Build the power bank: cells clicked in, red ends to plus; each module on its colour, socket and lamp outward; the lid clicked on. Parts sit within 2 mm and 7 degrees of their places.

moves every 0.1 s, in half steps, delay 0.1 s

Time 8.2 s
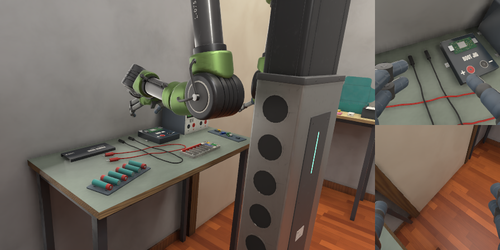C515 R590574600497565576600499504126t500425646i512574647m488574647e568528484 L459563518473564571593500536074t500546646i512455647m488455647e512526404

B534527477
B528523481
B522517485
B515512490
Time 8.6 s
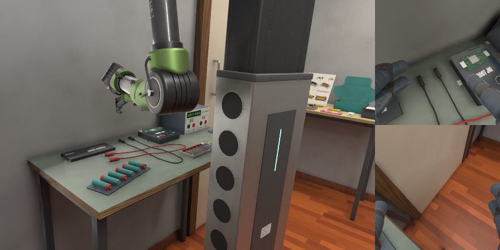C515 R582574600503565576600499497126t500425646i512574647m488574647e551528486 L445563527478565573596500530074t500546646i512455647m488455647e490526410

hold
hold
hold
hold
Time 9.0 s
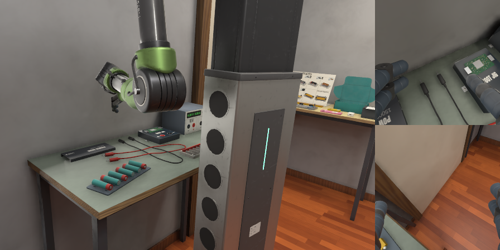C515 R579574601504565576600499495126t500425646i512574647m488574647e547528486 L442563530479565573596500528074t500546646i512455647m488455647e485526412

hold
hold
hold
hold
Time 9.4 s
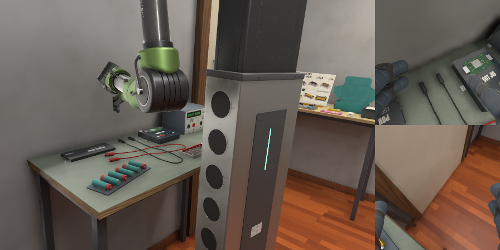C515 R580574600504565576600500495126t500425646i512574647m488574647e547528486 L443563530479564573596500528074t500546646i512455647m488455647e485526412

hold
hold
R501498498
R501494498
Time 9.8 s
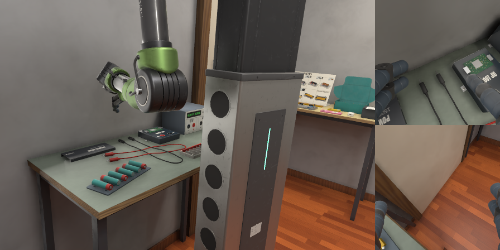C515 R580574600504565576600500495126t500425646i512574647m488574647e547528486 L442563530479564573596500528074t500546646i512455647m488455647e485526412

R498488499e500488500 L498502499e500488500
R498478499e500478500 Le500478500
R500470500e500466500 Le499468502
R501462498e500460500 L501500498e499460502
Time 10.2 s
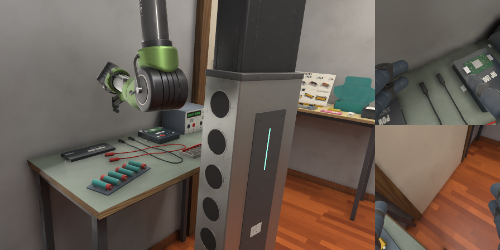C515 R580572601504565576600500495126t500425646i512574647m488574647e547527486 L442563530479564573596500528074t500546646i512455647m488455647e485525412

R501454498e500454500 Le497456503
R501450498e500450500 Le497450503
R501446498e500446500 Le496448505
R500444497e500444500 Le495446506
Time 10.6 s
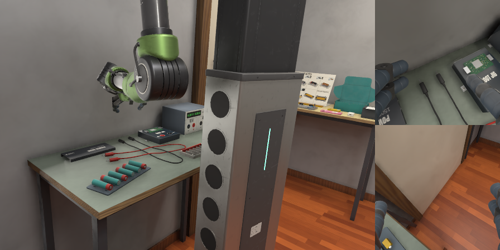C515 R580566601504565576600500495126t500425646i512574647m488574647e547520486 L442563530479564573596500528074t500546646i512455647m488455647e484518412

R501444498e500444500 Le495446506
R498444499e500446500 Le495448509
R500448500e500448500 Le495452509
R500454500e500454500 Le495456509
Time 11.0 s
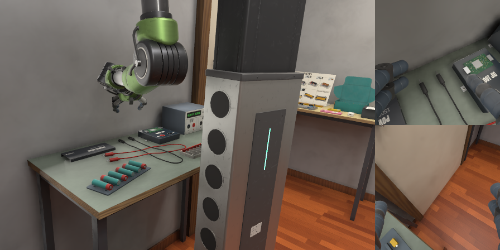C515 R580558600504565576600500495126t500425646i512574647m488574647e547511486 L442563530479564574596500528074t500546646i512455647m488455647e484510413

R501462498e500462500 L500498497e495464506
R501470498e500470500 Le495472506
R501478498e500480500
hold
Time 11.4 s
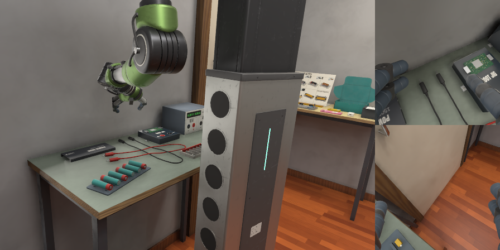C515 R580551601504565576600500495126t500425646i512574647m488574647e547505486 L442563530479564573596500528074t500546646i512455647m488455647e483504415

hold
hold
L501500496499500502500
L508508475489506504500
L516520449476514507500
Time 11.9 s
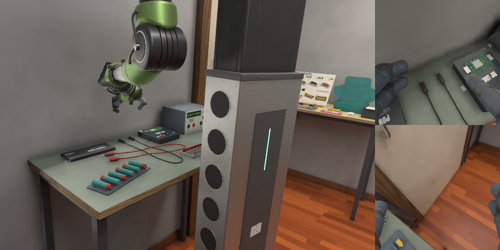C515 R580549601504565576600500495126t500425646i512574647m488574647e547503486 L442563530479564573596500528074t500546646i512455647m488455647e483502415

R500498497 L528536412458524510500
L537550383445534514500
L542560361435542513500
L542564351430546512500
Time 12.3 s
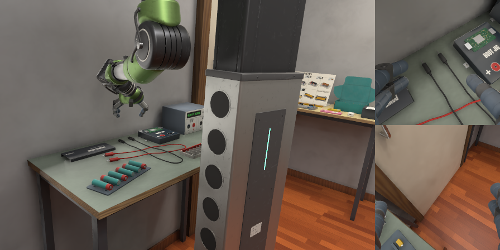C515 R580549601504565576600500495126t500425646i512574647m488574647e547503486 L445567521482573566598507520074t500546646i512455647m488455647e485501412

L545566345428550508500
L545566345429552504500
L545566348430554500500
L543564354434552495500
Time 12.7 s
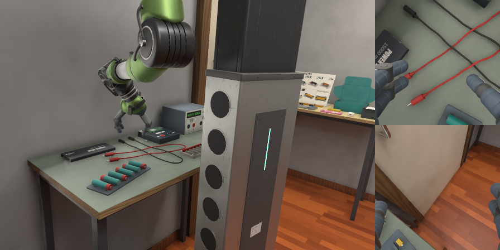C515 R580549600504565576600500495126t500425646i512574647m488574647e547503486 L453579495491593535598515486074t500546646i512455647m488455647e487500409

L536554377445546494500
L528542404457536493500
L518526440474524494500
hold
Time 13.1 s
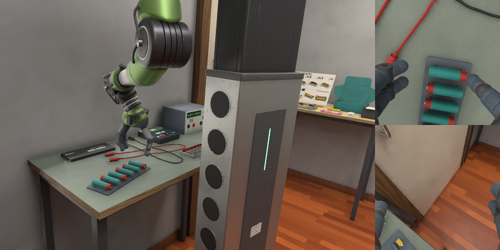C515 R580549600504565576600500495126t500425646i512574647m488574647e547503486 L459588474498600506591504458074t500546646i512455647m488455647e485500409

hold
hold
L500500497497500500500
hold
